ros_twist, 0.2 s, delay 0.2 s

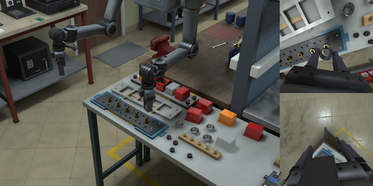R 540 -246 207, 0 0 -100, -63 -78 0, 94. L 391 273 121, 0 0 -100, 50 87 0, 44. Base. Camera 1418 1213 1154, -59 -58 -56, -69 72 -1

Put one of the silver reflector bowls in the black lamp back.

right_twist: {linear: {x: 0.000, y: 0.000, z: 0.000}, angular: {x: 0.00, y: 0.00, z: 0.00}}
right_gripper: {position: 0.094}
left_twist: {linear: {x: 0.009, y: -0.237, z: -0.037}, angular: {x: 0.00, y: 0.00, z: 0.00}}
left_gripper: {position: 0.042}
cmd_vel: {linear: {x: 0.000, y: 0.000}, angular: {z: 0.00}}
